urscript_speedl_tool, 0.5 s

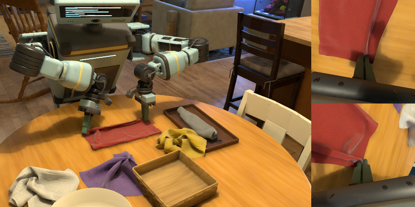R -253 695 1054, -16 82 -55, -30 -57 -77, 2. L -12 697 1183, 5 99 -9, -50 11 86, 2. Base. Camera 717, 2 47 88, 100 -5 0

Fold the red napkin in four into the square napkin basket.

speedl(in_tool([0.033, 0.051, -0.024, 0.14, 0.03, -0.20]), a=5) # right
rq_move(246) # right
speedl(in_tool([0.000, 0.000, 0.000, 0.00, 0.00, 0.00]), a=5) # left
rq_move(247) # left
set_base([0.000, 0.000, 0.000])
